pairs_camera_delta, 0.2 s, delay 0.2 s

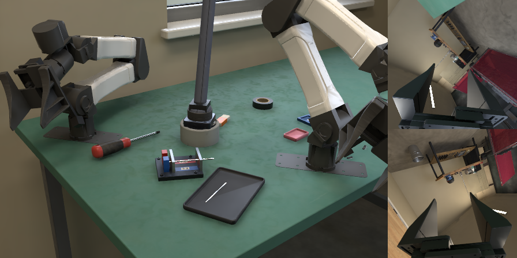R -341 -10 879, -23 63 -74, 94 -6 -35, 75. L 283 75 730, -57 58 -58, 77 62 -13, 75. Camera 482, 0 -91 -42

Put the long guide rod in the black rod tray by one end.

R: position x=+8 y=+4 z=-7 rotation rx=+1.9 ry=-2.7 rz=-0.6 grip=-7
